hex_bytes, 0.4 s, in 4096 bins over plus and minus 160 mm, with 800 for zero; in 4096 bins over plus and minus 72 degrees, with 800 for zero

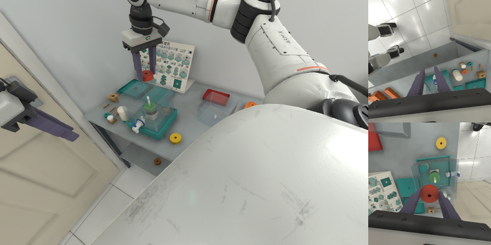R -158 283 522, -16 98 14, -64 0 -77, 56. L -334 309 232, 17 97 20, -77 0 64, 30. Base. Head -49 49. Camera 569, 0 75 66, 100 0 0

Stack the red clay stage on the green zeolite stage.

7628FB9C57F68037F39AE800800800800800800C42800800800800800
